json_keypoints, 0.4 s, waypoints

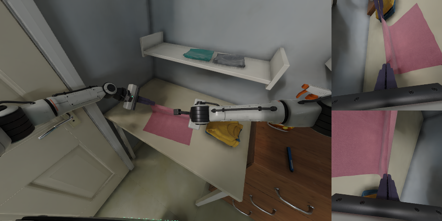R 581 -137 909, 67 -14 -73, 70 -21 68, 2. L 657 112 913, 39 -68 -62, -70 22 -68, 2. Base. Head 3 46. Camera 151 4 1374, 70 3 -72, 5 -100 0
{"right": {"points": [500.9, -119.8, 996.1, 573.6, -134.4, 901.1, 588.8, -139.0, 916.0]}, "left": {"points": [610.2, 193.6, 988.1, 649.8, 114.8, 906.0, 665.0, 110.1, 920.7]}, "base": [0.0, 0.0, 0.000], "head": [0.049, 0.798]}

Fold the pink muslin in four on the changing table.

{"right": {"points": [470.8, -112.1, 983.4, 541.5, -126.5, 887.0, 556.0, -131.0, 900.5]}, "left": {"points": [580.8, 204.3, 974.6, 618.8, 125.8, 891.5, 633.1, 121.2, 904.7]}, "head": [0.051, 0.798]}
